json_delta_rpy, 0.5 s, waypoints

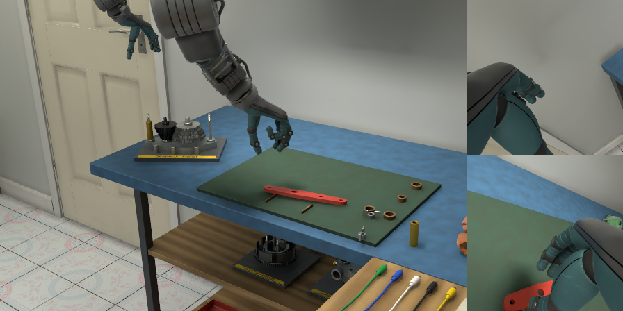R 198 -291 930, 0 0 -100, 97 -25 0, 33, tips 15 23 124, 24 71 125, 6 71 125, -10 40 66. L 299 491 1012, 1 0 -100, -99 -17 -1, 96, tips 15 12 123, 21 -106 124, 4 -106 125, -13 -107 122. Base. Camera -648 -1366 1473, 53 76 -38, 81 -59 -5

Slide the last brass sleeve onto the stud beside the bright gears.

{"right": {"position": {"x": 28.5, "y": -196.7, "z": -14.6}, "rotation": {"roll": -0.5, "pitch": -0.2, "yaw": -31.1}, "thumb": {"thumb_x": 0.6, "thumb_y": -0.7, "thumb_z": -0.1}, "index": {"index_x": 0.0, "index_y": 0.5, "index_z": 0.1}, "middle": {"middle_x": 0.0, "middle_y": 0.5, "middle_z": 0.1}, "ring": {"ring_x": -0.1, "ring_y": 0.8, "ring_z": -0.7}}, "left": {"position": {"x": -0.1, "y": 0.3, "z": 0.1}, "rotation": {"roll": 0.1, "pitch": 0.0, "yaw": 0.0}}, "base": {"forward": -0.1, "left": 0.1, "turn_left": 0.0}}
